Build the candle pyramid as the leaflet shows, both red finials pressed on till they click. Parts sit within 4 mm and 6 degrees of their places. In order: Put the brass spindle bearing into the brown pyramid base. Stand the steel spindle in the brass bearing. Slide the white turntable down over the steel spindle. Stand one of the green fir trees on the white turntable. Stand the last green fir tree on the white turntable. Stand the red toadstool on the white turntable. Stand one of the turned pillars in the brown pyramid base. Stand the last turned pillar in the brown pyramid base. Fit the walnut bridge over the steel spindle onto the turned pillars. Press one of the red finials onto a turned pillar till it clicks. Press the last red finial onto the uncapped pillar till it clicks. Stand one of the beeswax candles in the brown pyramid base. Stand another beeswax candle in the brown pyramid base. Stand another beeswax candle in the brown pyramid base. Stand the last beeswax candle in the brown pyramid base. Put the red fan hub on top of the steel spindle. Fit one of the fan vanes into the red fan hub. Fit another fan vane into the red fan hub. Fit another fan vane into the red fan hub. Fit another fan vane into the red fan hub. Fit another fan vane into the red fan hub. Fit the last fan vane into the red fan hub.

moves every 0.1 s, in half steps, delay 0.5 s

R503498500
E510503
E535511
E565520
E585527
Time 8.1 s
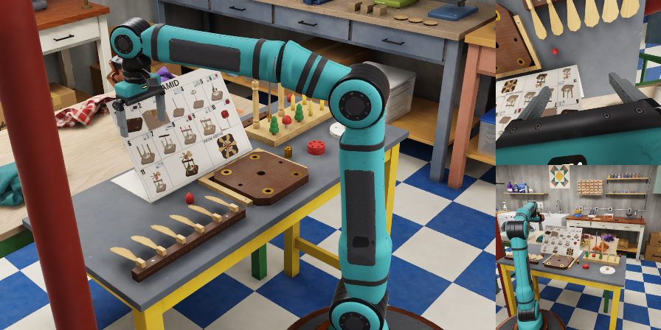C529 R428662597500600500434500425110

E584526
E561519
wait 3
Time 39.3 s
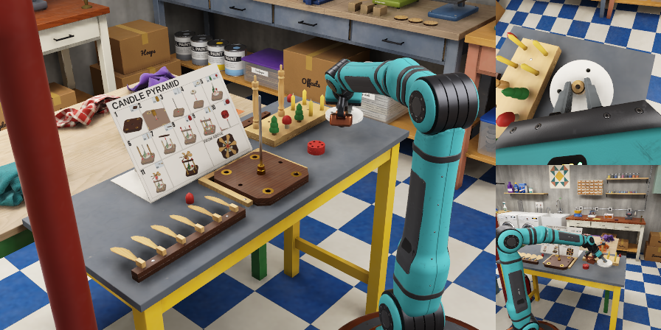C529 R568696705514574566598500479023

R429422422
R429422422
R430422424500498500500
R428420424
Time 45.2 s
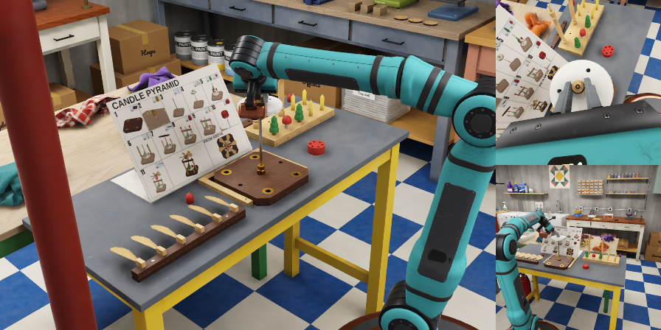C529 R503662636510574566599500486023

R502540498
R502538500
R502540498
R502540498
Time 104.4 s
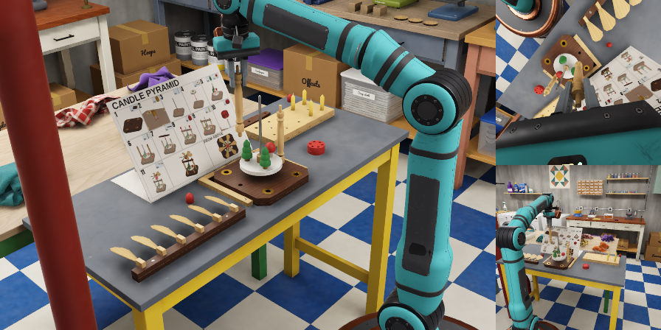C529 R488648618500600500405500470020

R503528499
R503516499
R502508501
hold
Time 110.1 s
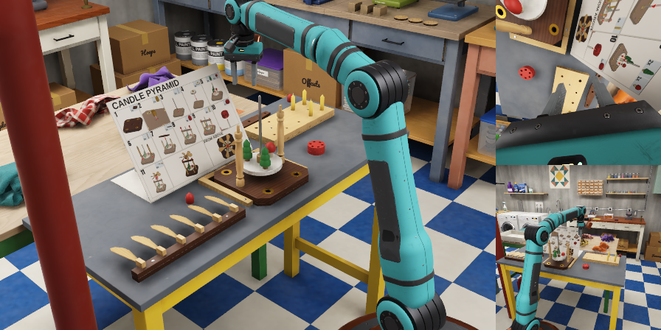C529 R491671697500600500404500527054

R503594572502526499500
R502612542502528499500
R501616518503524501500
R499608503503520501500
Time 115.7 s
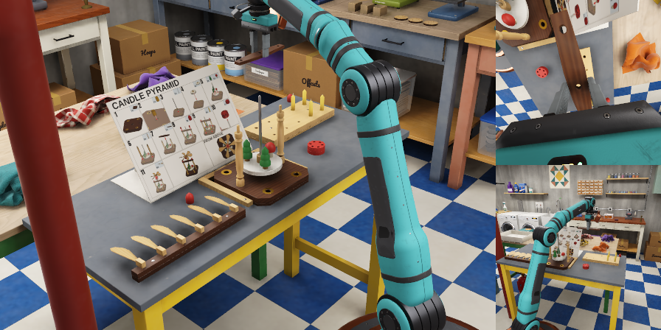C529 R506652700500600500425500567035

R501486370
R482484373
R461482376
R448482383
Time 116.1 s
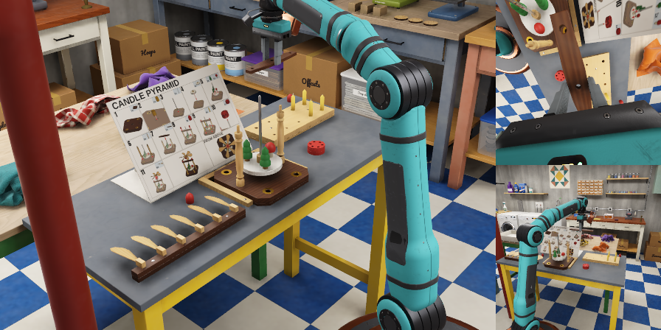C529 R514650678500600500425500567035

R445486395
R452494411500502500500
R467506440
R480516467
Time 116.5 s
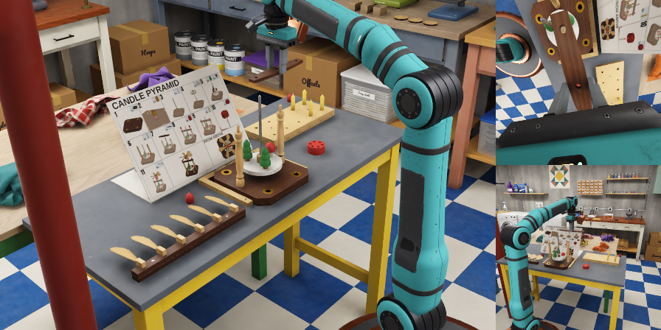C529 R514648655500600501426499567035

R493518487499500501500
R499516496
hold
hold
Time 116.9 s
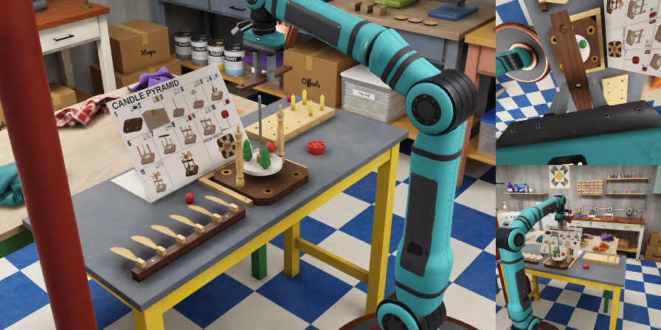C529 R504647636500600501426500568035

hold
hold
hold
hold
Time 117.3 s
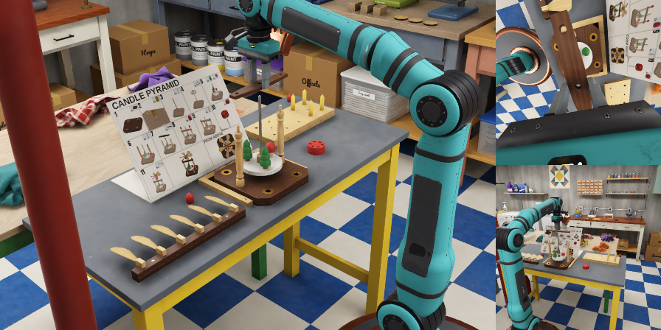C529 R503650634500600500427500568035

R503500500
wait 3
R500510497
R500524497497498500500
R500530497
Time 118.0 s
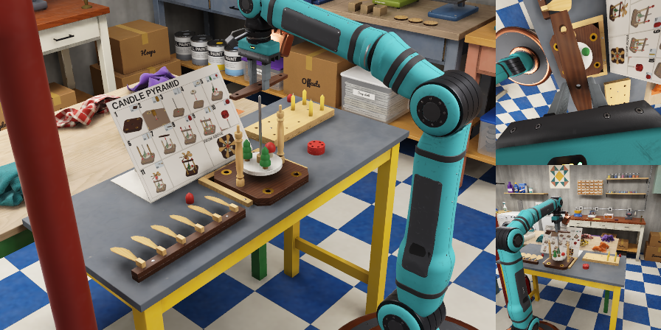C529 R503650634500600500427500568035

R501524499
R501518499
R501516499
R501510499
R501504499
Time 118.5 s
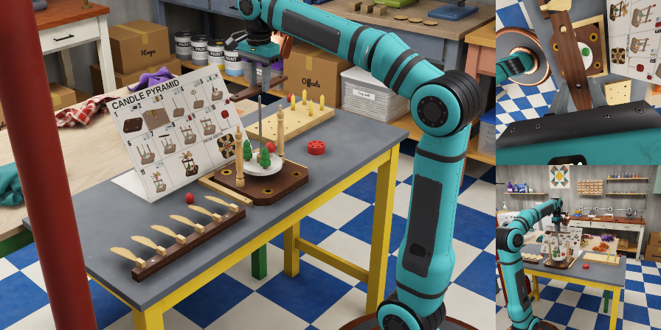C529 R503654634500600499426501567035

hold
hold
hold
R501520499
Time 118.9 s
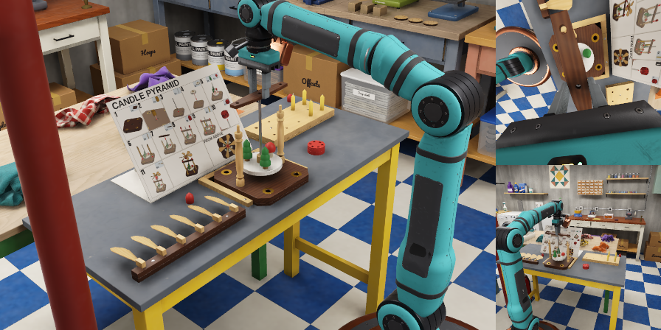C529 R503657634500600499426501567035

R500544497
R500558497
R501552499500502500500
R501538499
R501528499
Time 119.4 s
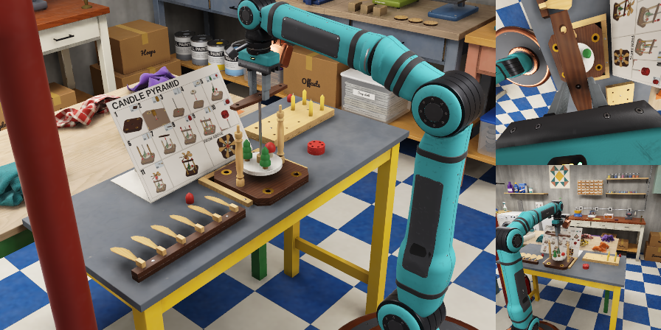C529 R503659634500600499426500567035

R501522499
R501522499
R501526499
R501524499
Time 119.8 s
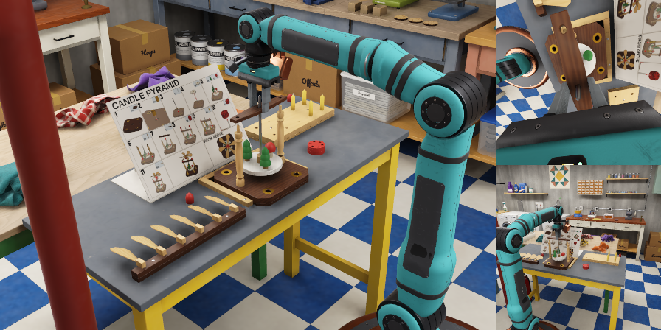C529 R502669634500600499426501568035

R501518499
hold
hold
R501500499500500500513
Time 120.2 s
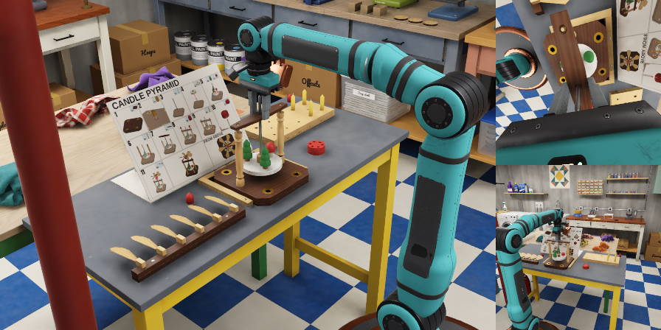C529 R502673634500600499427501568035

hold
hold
hold
R501492499
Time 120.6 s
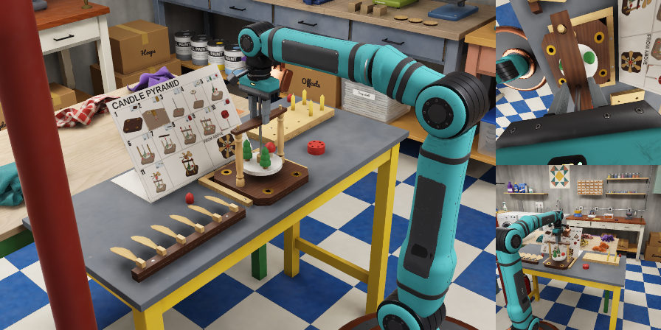C529 R502676634500600499426501568035

R501472499
R501450499
R501432499
R501428499
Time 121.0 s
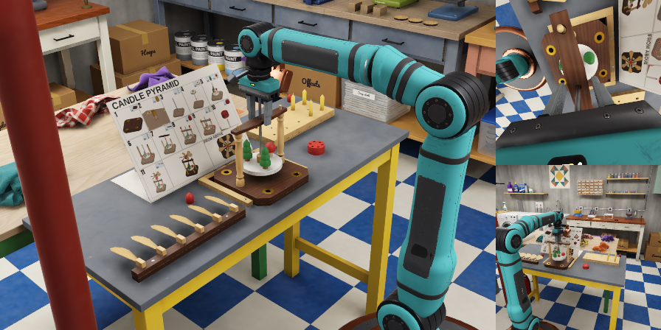C529 R502676634500600499426501568048

R497436497500498500500
R492448494500496500500
R470462482500486500500
R448476469500476500500
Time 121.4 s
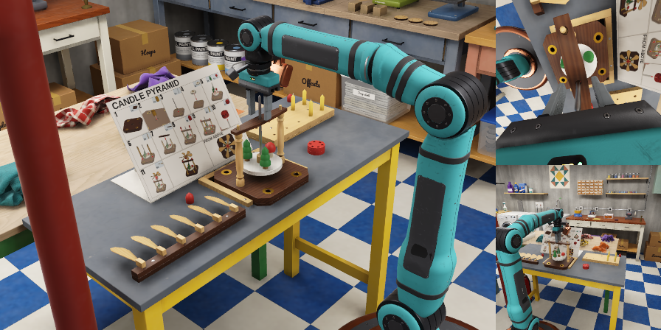C529 R502669634500600499427501568048

R424500455500464500500
R409520447500458500497
R404538443500456500500
R401544443499456503500
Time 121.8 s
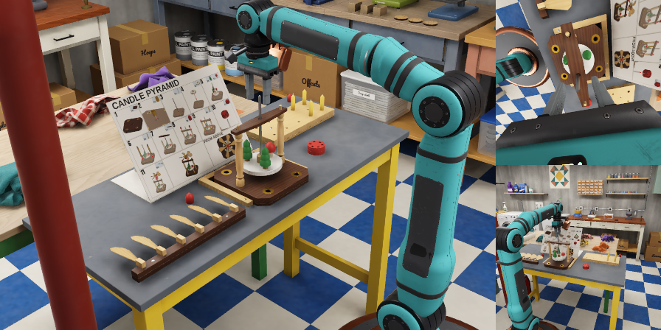C529 R500659633500600499424500565048

R401546442499454503500
R402546441499454503500
R403554444501454502500
R408562445500458502500
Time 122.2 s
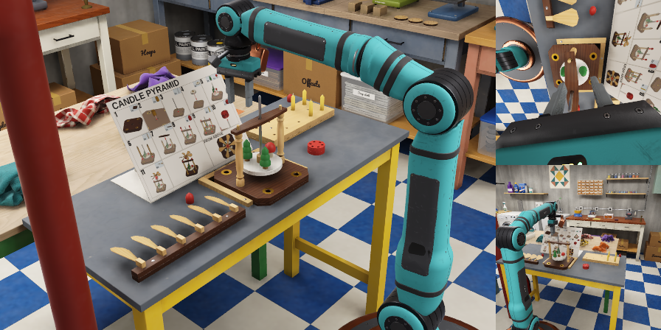C529 R485661624501600500411501545045

R421580453500464502500
R436598463498470502500
R459614476498480502500
R480622488
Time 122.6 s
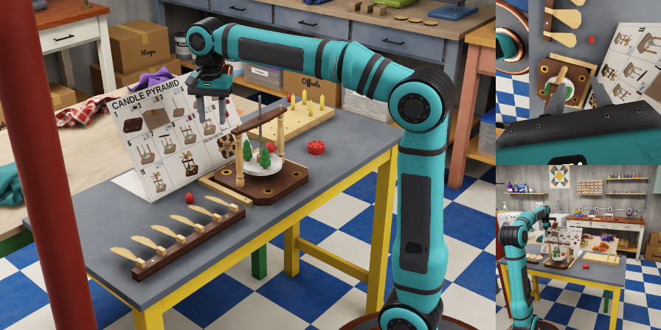C529 R464672613501600500401500514045

R494616494500496502500
R502602498
R502574500
R502550500
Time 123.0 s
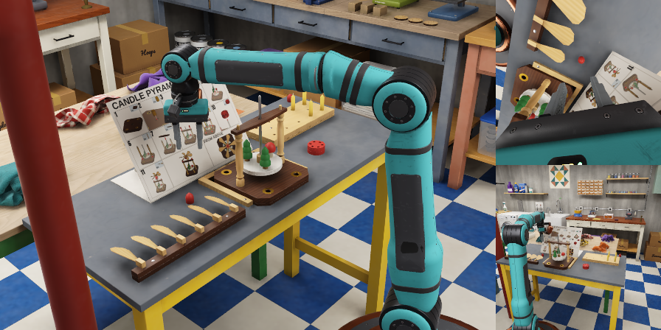C529 R453690606500600500400500496045

R502530500
R504518500
R504508500
hold
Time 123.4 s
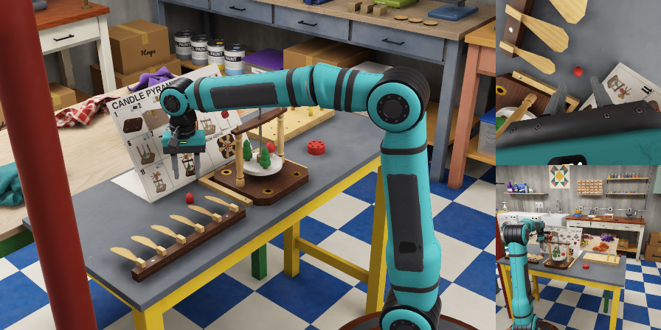C529 R452707606500600500400500495045

hold
hold
hold
hold
